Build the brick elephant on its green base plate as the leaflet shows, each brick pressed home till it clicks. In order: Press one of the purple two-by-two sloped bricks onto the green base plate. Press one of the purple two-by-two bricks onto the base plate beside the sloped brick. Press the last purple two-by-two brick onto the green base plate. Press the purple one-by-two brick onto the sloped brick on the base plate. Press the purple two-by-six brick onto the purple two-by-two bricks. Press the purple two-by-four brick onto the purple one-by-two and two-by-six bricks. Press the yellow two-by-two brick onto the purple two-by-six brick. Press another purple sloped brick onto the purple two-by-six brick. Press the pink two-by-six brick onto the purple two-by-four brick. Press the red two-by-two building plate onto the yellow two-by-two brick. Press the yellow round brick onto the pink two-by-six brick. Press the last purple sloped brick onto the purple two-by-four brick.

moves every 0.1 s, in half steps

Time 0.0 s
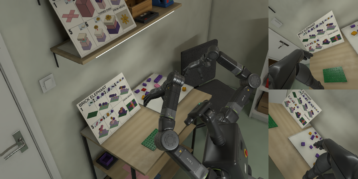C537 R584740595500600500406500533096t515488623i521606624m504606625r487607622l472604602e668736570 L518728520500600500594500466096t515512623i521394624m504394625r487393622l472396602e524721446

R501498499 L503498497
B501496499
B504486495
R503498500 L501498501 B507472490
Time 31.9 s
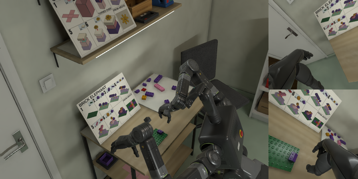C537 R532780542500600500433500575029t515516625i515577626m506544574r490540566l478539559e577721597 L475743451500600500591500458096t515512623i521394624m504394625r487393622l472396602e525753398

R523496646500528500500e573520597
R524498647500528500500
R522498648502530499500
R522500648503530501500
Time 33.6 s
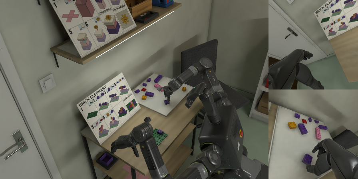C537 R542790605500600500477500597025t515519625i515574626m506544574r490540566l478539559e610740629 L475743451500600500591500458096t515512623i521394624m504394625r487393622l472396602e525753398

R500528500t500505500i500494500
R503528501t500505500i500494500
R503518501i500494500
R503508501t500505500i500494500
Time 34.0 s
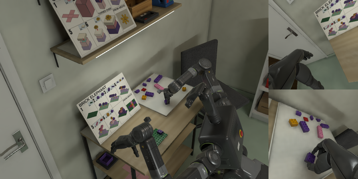C537 R542794605500600500477500597018t516523625i515568626m506544574r490540566l478539559e609742630 L475743451500600500591500458096t515512623i521394624m504394625r487393622l472396602e525753398

Rt500501500i500498500
Rt500511498i501488497m500500499r500500499l501500499
Rt501521494i503478493m500500497r500500497l501500497
Rt503529490i505471488
Rm500500497r500500497l501500497
Rt502529490i505471488m500500497r500500497l501500498
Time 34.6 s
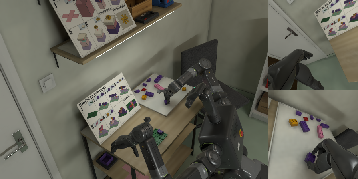C537 R542794605500600500477500597014t516526624i515566625m506544571r490540563l479539557e609742630 L475743451500600500591500458096t515512623i521394624m504394625r487393622l472396602e525753398

Rm500500497l500500498
R503494501m500500497r500500497l500500498
R503474501500498500500e504486495
R500452496500496500500t508528490i499471488m500500497r500500497l500501498e508476493
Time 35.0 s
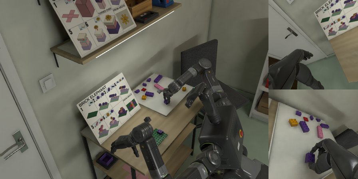C537 R542793605500600500477500597013t511527624i522565626m506544567r491540560l479539554e609741630 L475743451500600500591500458096t515512623i521394624m504394625r487393622l472396602e525753398

R492436470500490500500e490466483
R485440437500484500500t510529490i501471488m500500497r499501498l500501498e467460470
R473456400500478500500e442454455
R467474376500476500500e423452440
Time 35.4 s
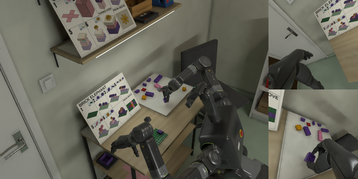C537 R540783597500600500470500595014t518526625i515566626m506544564r490540557l479540552e604734625 L475743451500600500591500458096t515512623i521394624m504394625r487393622l472396602e525753398

R463488362500474500500t502529489m500501499r500502499l500501499
R463492358498474501500
R465498357498474501500
R464500359498472501500e417476409
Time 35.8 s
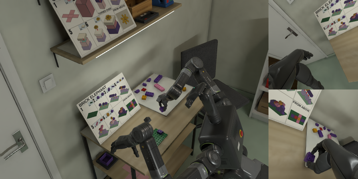C537 R531781571500600500454500589015t518526624i518566626m506545563r490542556l478541551e586727611 L475743451500600500591500458096t515512623i521394624m504394625r487393622l472396602e525753398

R462500360498472501500e422480404
R462498360498472501500e429486400
R466500367498472501500e436496403
R468504378498472501500e445502411
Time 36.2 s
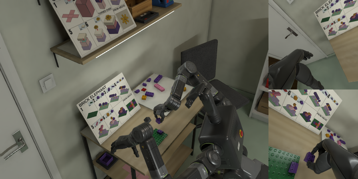C537 R523781544500600500439500579015t518526624i518566626m506545563r490542556l478541551e572723592 L475743451500600500591500458096t515512623i521394624m504394625r487393622l472396602e525753398

R474508397498474501500
R479514418498476501500
R487524445498480501500
R492528470498484501500
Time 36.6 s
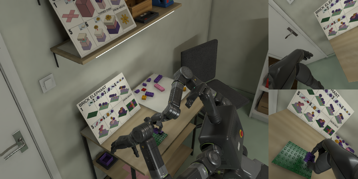C537 R517784525500600500426500568015t518526624i518566626m506545563r490542556l478541551e564725581 L475743451500600500591500458096t515512623i521394624m504394625r487393622l472396602e525753398

R499522489498490501500
hold
hold
hold
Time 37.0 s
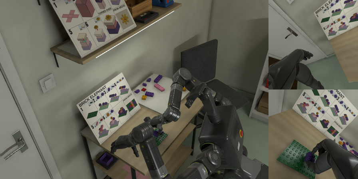C537 R516788523500600500422500563015t518526624i518566626m506545563r490542556l478541551e563727581 L475743451500600500591500458096t515512623i521394624m504394625r487393622l472396602e525753398

hold
R502506503500498500500
R504514507500496500500
R504522507500496500500
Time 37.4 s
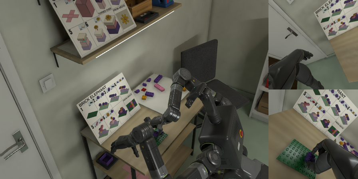C537 R516789523500600500421500562015t518526624i518566626m506545563r490542556l478541551e563728581 L475743451500600500591500458096t515512623i521394624m504394625r487393622l472396602e525753398

R503522505t501529490r500501499
R503518501
R502510499
R503504501
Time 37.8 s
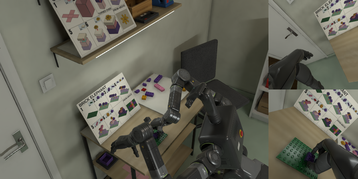C537 R516793523500600500421500561015t517526624i518566626m506545563r490543556l478541551e562729582 L475743451500600500591500458096t515512623i521394624m504394625r487393622l472396602e525753398

R503502501
R503504501
R503506501
R503514501e497502495
